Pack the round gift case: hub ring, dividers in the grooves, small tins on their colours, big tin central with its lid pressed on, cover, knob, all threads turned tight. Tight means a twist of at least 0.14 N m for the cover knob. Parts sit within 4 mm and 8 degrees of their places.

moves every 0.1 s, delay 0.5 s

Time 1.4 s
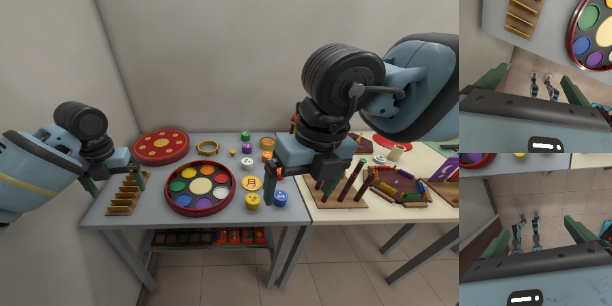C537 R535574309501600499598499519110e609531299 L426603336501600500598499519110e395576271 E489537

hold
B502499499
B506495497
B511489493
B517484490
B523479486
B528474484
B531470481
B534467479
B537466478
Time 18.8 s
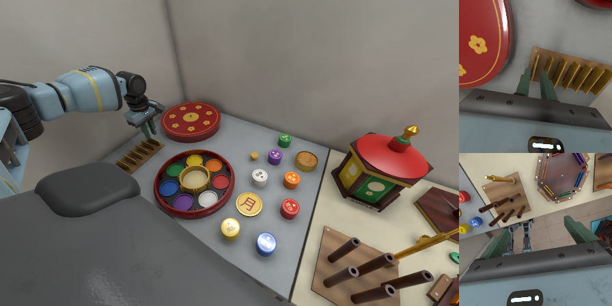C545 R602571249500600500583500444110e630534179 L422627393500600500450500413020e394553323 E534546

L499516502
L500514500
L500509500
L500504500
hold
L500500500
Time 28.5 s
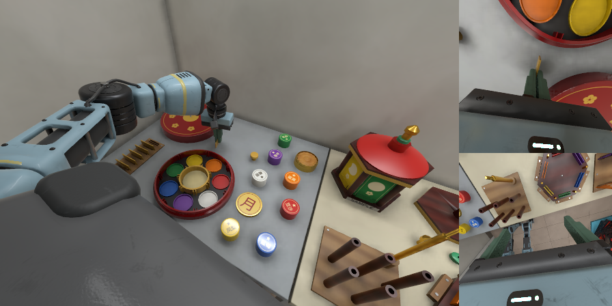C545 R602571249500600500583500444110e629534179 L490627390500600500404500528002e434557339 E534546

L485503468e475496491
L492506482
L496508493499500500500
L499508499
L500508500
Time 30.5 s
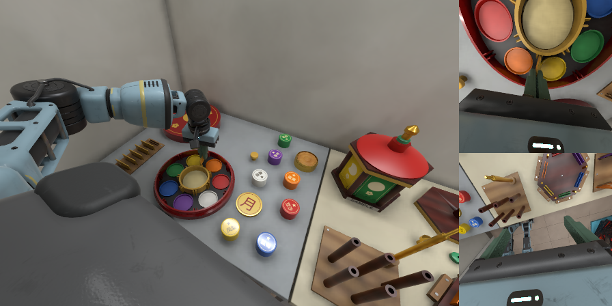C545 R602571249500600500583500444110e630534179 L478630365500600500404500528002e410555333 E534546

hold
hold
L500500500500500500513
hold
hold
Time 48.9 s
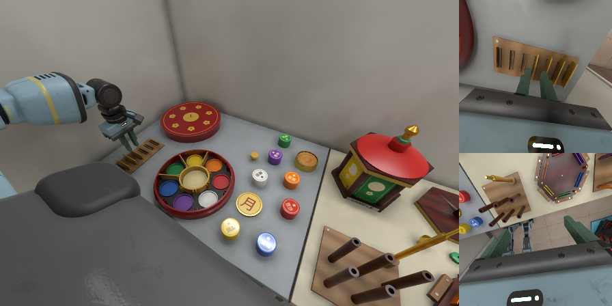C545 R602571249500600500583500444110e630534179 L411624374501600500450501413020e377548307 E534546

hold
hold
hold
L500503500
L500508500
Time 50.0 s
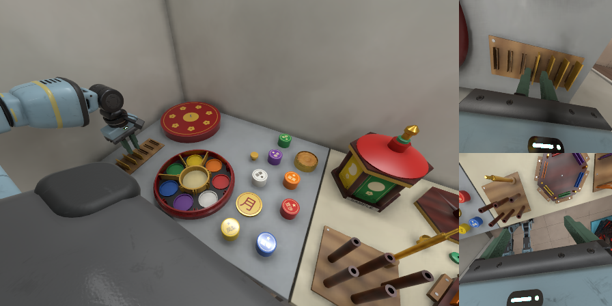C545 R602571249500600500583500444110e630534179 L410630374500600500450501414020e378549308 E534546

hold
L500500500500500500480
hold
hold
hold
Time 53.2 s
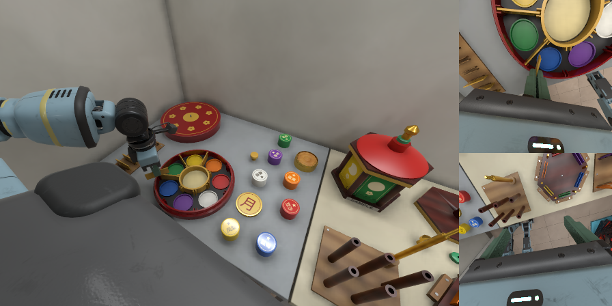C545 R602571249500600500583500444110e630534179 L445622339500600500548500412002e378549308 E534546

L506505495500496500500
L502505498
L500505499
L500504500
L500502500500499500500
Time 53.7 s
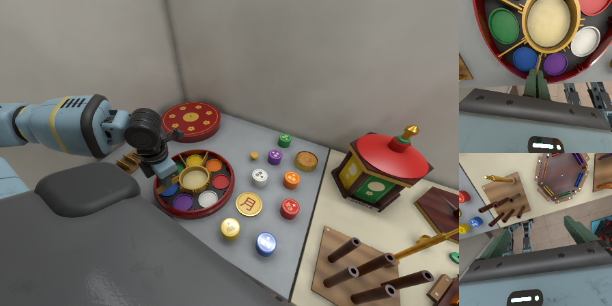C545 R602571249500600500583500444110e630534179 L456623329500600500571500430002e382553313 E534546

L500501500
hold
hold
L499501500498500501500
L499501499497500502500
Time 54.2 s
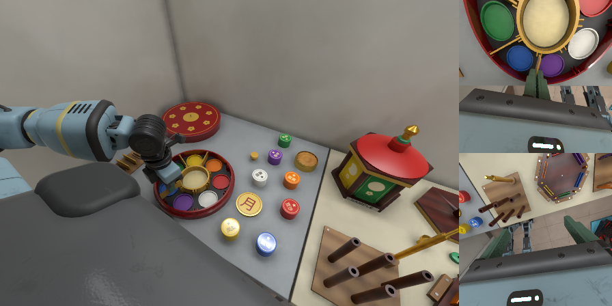C545 R602571249500600500583500444110e630534179 L457625328500600500573500432002e383554314 E534546

L500501499497500503500e506500506
L500502499497500503500
L500503501498500502500
L500504501
L501503502
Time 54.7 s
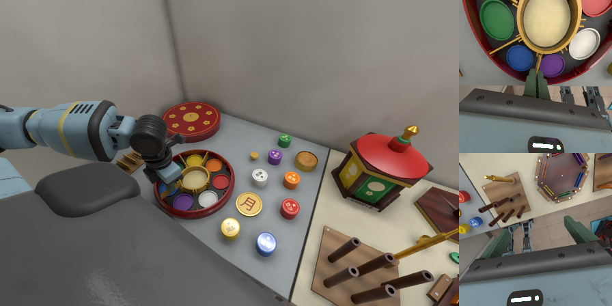C545 R602571249500600500583500444110e630534179 L456625328498600498573500432002e383554314 E534546

L502503502
L501504501502500499500
L500505500503500497500
L499506499503500497500
L499508499503500497500
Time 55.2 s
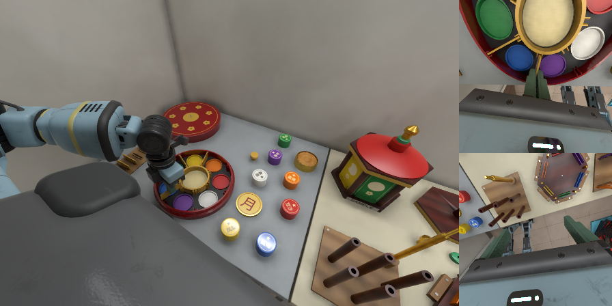C545 R602571249500600500583500444110e630534179 L456627328495600495573500432002e385555316 E534546

L500509499
L500510500
L500509500
L500506500
L500503500
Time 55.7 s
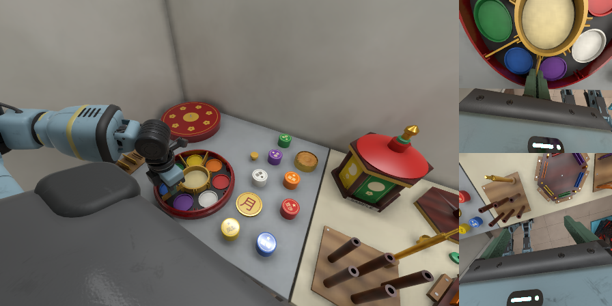C545 R602571249500600500583500444110e630534179 L457630329499600499573500432002e384555315 E534546

hold
hold
L500501500500500500513
hold
hold
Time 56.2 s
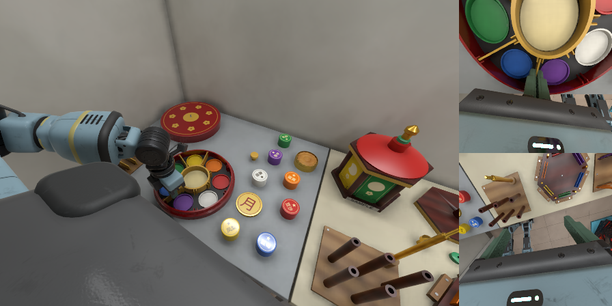C545 R602571249500600500583500444110e630534179 L457634329500600500573500432002e384556315 E534546

hold
L500495500500500500505
L500486500
L498479502500501500500
L493476505500505500500
L487481509500510500500
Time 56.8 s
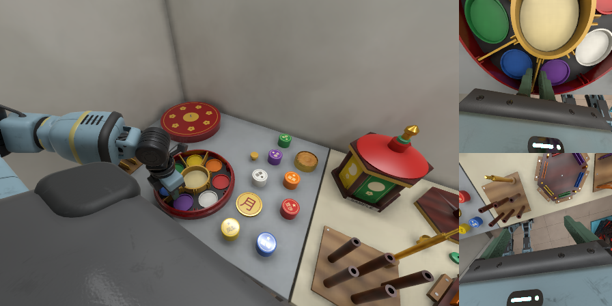C545 R602571249500600500583500444110e630534179 L457634328500600500573500432015e384556315 E534546

L481490515500515500500
L477498518500518500500
L475500519500519500500
L475500519500519500500
L476500519500519500500
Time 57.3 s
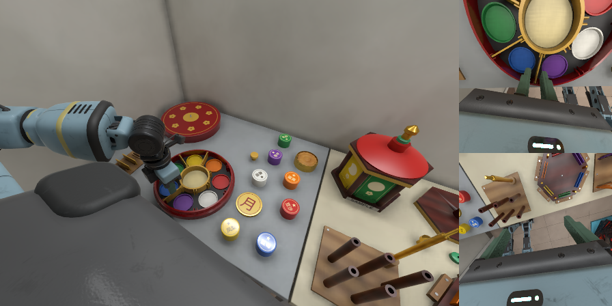C545 R602571249500600500583500444110e629534179 L455625330500600500570500428020e382553313 E534546

L476500519500519500500
L475500519500519500500
L475500519500519500500
L476500519500519501500
L476500519500519501500
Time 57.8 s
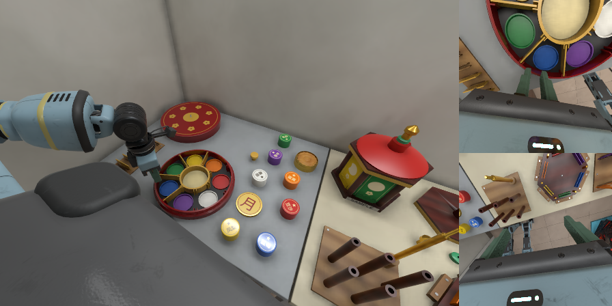C545 R602571249500600500583500444110e630534179 L442624340501600500542500409020e376547306 E534546

L476500518500519500500
L476500518500519500500
L476500519500519500500
L476500519500519500500
L476500519501520500500
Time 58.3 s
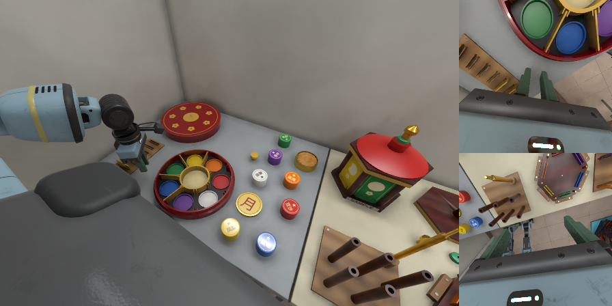C545 R602571249500600500583500444110e630534179 L429624350500600500508500400020e373544302 E534546

L476500518501519500500
L478501517500517500500
L483502513500514500500
L490504509500509500500
L495505504500504500500
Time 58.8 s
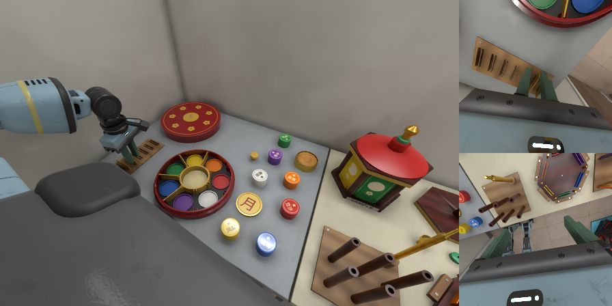C545 R602571249500600500583500444110e630534179 L414624361500600500469500405020e373543301 E534546

L498506501
L499505500
L500503500
hold
L500501500
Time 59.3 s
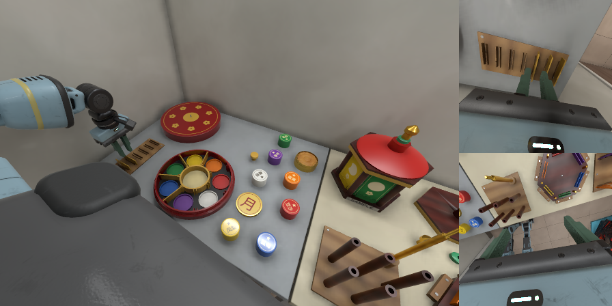C545 R602571249500600500583500444110e630534179 L407625367501600500450500413020e373544302 E534546

hold
hold
hold
L500503500
L501508500
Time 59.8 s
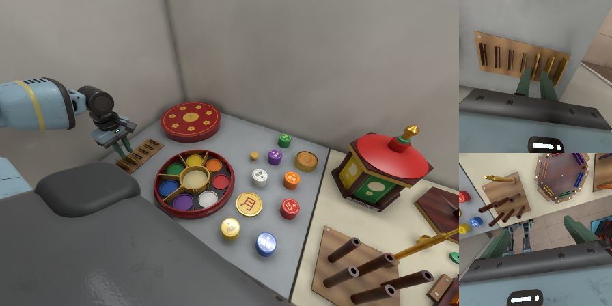C545 R602571249500600500583500444110e630534179 L406627367501600500450500413020e374545303 E534546

L501513500
L501515500
L500513500
L500509500
hold
L500501500
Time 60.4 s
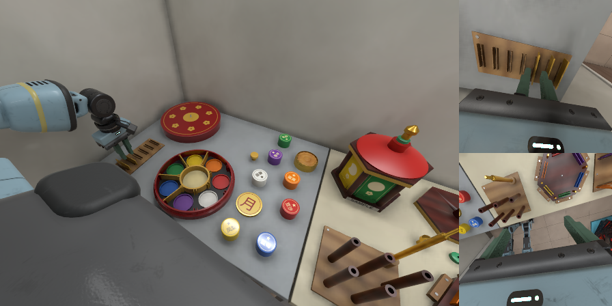C545 R602571249500600500583500444110e630534179 L407630367500600500450500413020e374545304 E534546

L500500500500500500480
hold
hold
hold
hold
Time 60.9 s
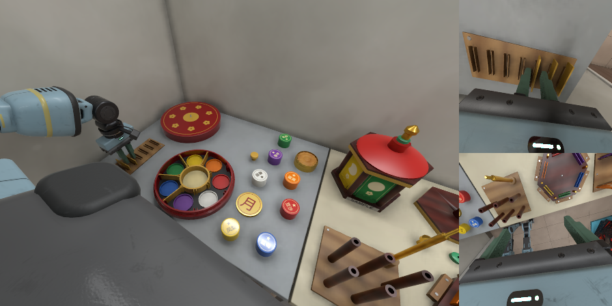C545 R602571249500600500583500444110e630534179 L407634367501600500450500413020e375547305 E534546

hold
L500491500
L500481500
L503473498500501501500e494496492
L509473494500504500500e495497493
L522481486500508500500e496497494
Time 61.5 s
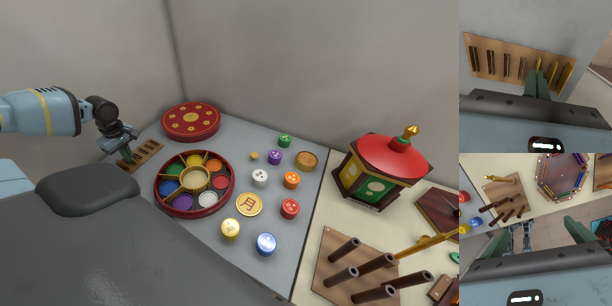C545 R602571249500600500583500444110e630534179 L407634367501600500450500413002e375547305 E534546

L534492477500513500500
L542500472500516501500
L545500471500517500500
L546500470500517500500
L547500469500517500500
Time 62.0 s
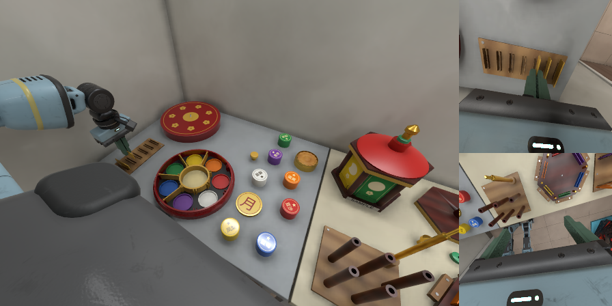C545 R602571249500600500583500444110e630534179 L411622364500600500445500417002e373544301 E534546

L547500470499517500500
L546500470499517500500
L546500470500517500500
L546500470500517500500
L547501469500517500500
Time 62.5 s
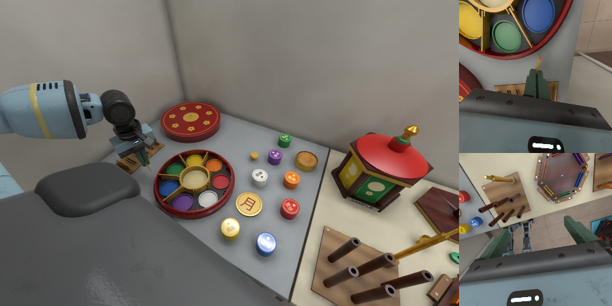C545 R602571249500600500583500444110e630534179 L436622348500600501422500438002e375546305 E534546

L546501470500517500500e531518527
L539500475500515499500e531513523
L531500481499512499500
L519503487499507500500
L509506494500503500500
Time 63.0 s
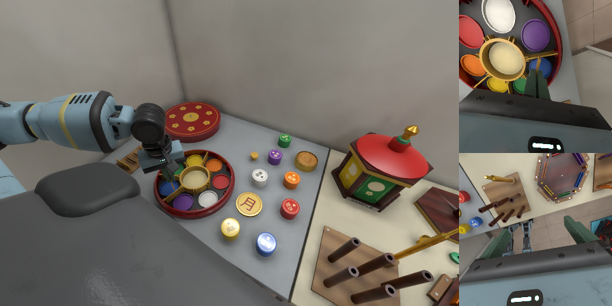C545 R602571249500600500583500444110e630534179 L458622334499600501407500463002e383553314 E534546

L502506499
L500506500
L500504500
hold
L500501500
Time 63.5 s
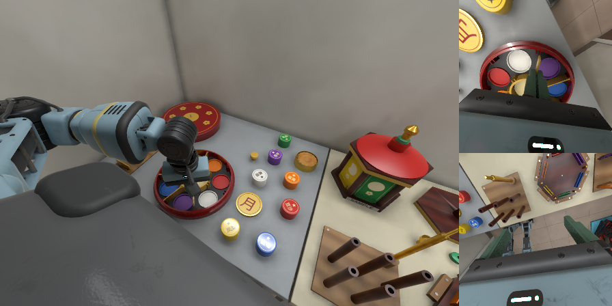C545 R602571249500600500583500444110e629534179 L475623322500600500401500484002e398561325 E534546

hold
hold
hold
L501501499498501500500
L501501499496502500500
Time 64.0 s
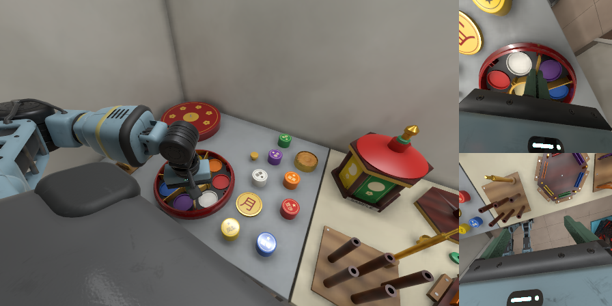C545 R602571249500600500583500444110e630534179 L475625322500600500401500484002e398562325 E534546

L500502499495502499500
L500502499496501499500
L500503500
L500503501499500500500
L500503502
L500503502
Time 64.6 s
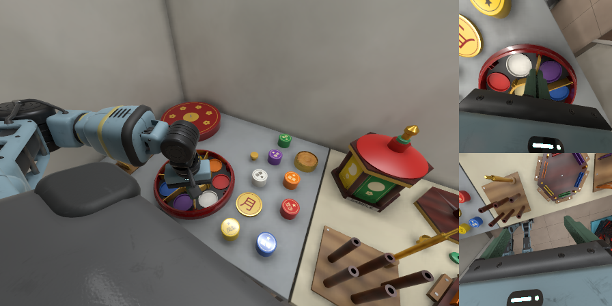C545 R602571249500600500583500444110e630534179 L475626322500600496401500486002e398562325 E534546

L500504502502500500500
L500505500504500500500
L500507499505500501500
L500508499504500501500
L500509499503500500500
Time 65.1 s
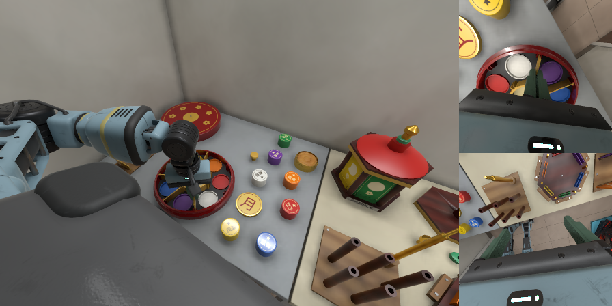C545 R602571249500600500583500444110e630534179 L475627323501600493401500486002e398563325 E534546

L500510500501500500500
L500508500
L500506500
hold
L500501500
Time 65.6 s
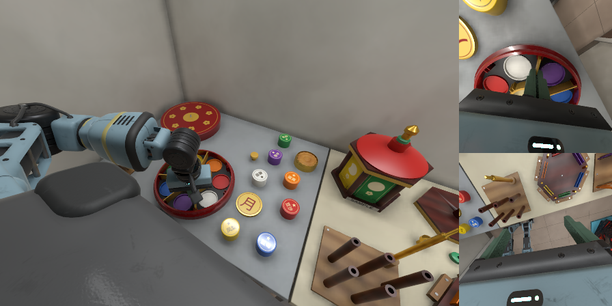C545 R602571249500600500583500444110e629534179 L475631322500600500401500486002e399564325 E534546

hold
hold
L500501500500500500513
hold
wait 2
L500495500500500500505
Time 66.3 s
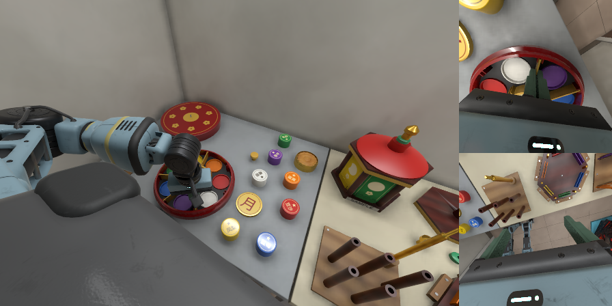C545 R602571249500600500583500444110e630534179 L475634322500600500401500486002e399565325 E534546

L500487500
L495480502500498500500
L487476506500495500500
L476480513500491500500
L464490519500487500500
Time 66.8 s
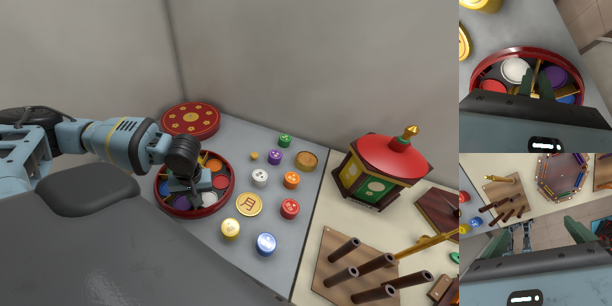C545 R602571249500600500583500444110e630534179 L475633322500600500401500486020e399565325 E534546

L455497523500484500500
L453500525500483500500
L453500525500483500500
L453500525500483500500
L452500526500483500500
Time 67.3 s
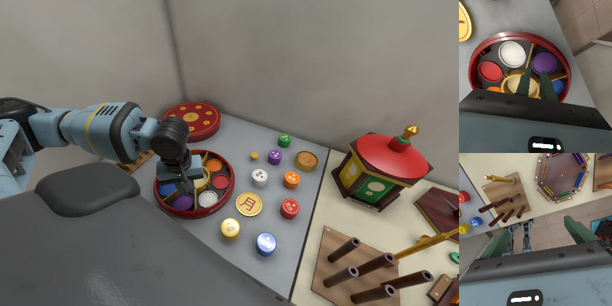C545 R602571249500600500583500444110e629534179 L465624328500600500404500473020e389557319 E534546

L453500525500484500500
L453500525500483500500e487491481
L453500525500483500500
L453500526500483500500
L453500525500483501500
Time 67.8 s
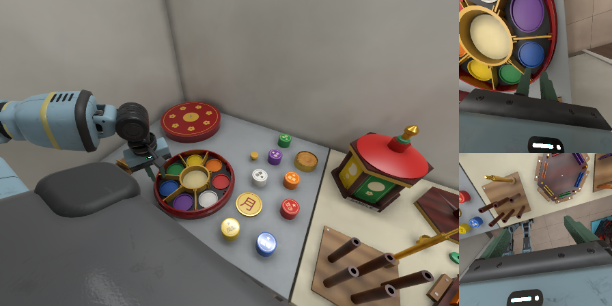C545 R602571249500600500583500444110e630534179 L439624342500600500417500444020e375546305 E534546

L458500523500485501500
L465501518500488500500
L477502512500492500500
L489504506
L497505502501499500500
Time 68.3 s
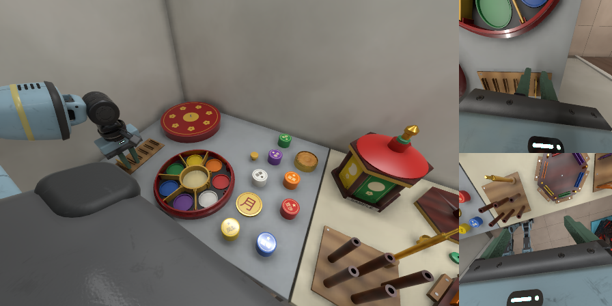C545 R602571249500600500583500444110e630534179 L414623355500600500439500421020e370542297 E534546

L500506501501499500500
L500505500
hold
L500501500
hold
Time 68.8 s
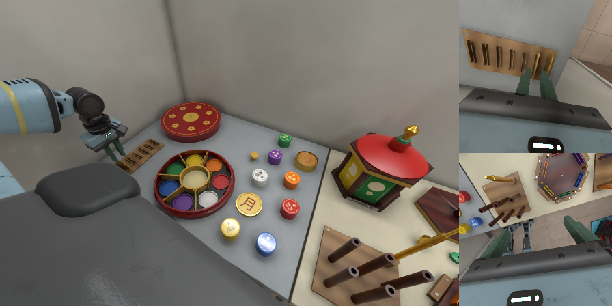C545 R602571249500600500583500444110e630534179 L403625361500600500449500414020e370541297 E534546

hold
L500504499
L500509499
L500514499
L500516500
L500514500
L500509500
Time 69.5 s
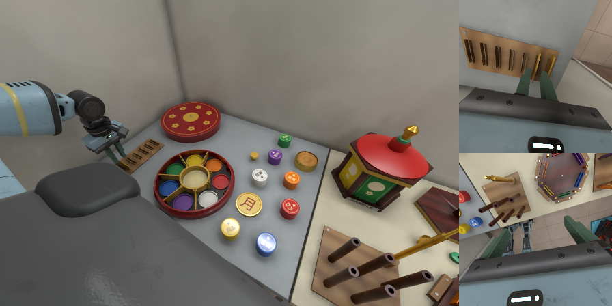C545 R602571249500600500583500444110e630534179 L403626361500600501450501413020e370542297 E534546

L500504500
hold
hold
L500500500500500500480
hold
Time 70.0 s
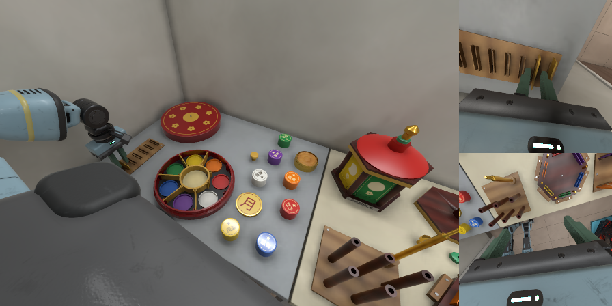C545 R602571249500600500583500444110e630534179 L403634361500600500450500413020e371543299 E534546

hold
hold
hold
hold
L500491500
